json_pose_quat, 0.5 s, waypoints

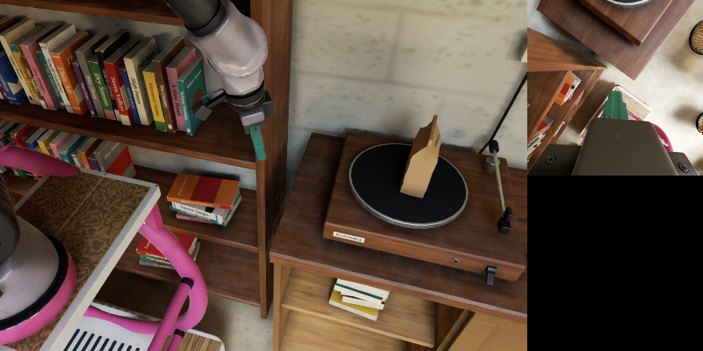R 517 277 171, 11 16 -98, 50 -86 -8, 0. Camera 706 -306 708, -21 68 -70, 96 29 -1
{"arm": {"position": [0.517, 0.277, 0.171], "rotation": [0.061, -0.962, -0.256, -0.073], "gripper": 0.000}}

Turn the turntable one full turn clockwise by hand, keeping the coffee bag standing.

{"arm": {"position": [0.639, 0.275, 0.154], "rotation": [0.086, -0.926, -0.353, -0.107]}}
